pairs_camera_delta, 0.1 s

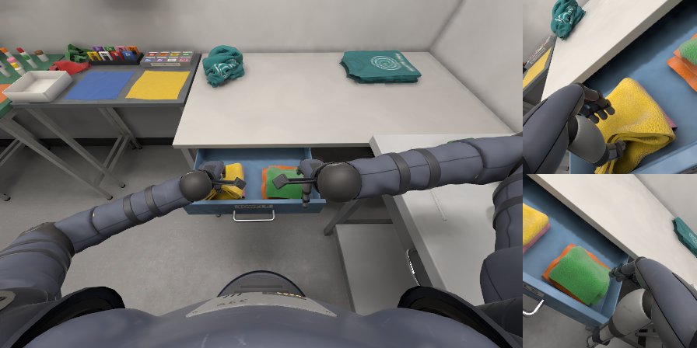R 123 38 563, 0 56 83, 0 -83 56, 94, tips 15 -8 124, 21 101 126, 4 101 126, -13 101 122, -28 100 105. L -141 30 675, 0 48 88, 1 88 -48, 42, tips 15 -18 124, 21 -75 125, 4 -75 125, -13 -76 122, -27 -78 109. Base. Head 0 56. Camera 1375, 0 -56 -83

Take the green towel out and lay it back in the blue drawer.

R: grip=+1 thumb thumb_x=+0 thumb_y=+0 thumb_z=+0 index index_x=+0 index_y=+0 index_z=+0 middle middle_x=+0 middle_y=-1 middle_z=+0 little little_x=+0 little_y=+1 little_z=+0 | L: position x=+0 y=-6 z=-13 rotation rx=-0.1 ry=+0.0 rz=+0.0 grip=+8 thumb thumb_x=+0 thumb_y=+3 thumb_z=+0 index index_x=+0 index_y=-3 index_z=+0 middle middle_x=+0 middle_y=-4 middle_z=+0 ring ring_x=+0 ring_y=-4 ring_z=+0 little little_x=+0 little_y=-5 little_z=+0 | base forward=+0 left=+0 turn_left=+0.0
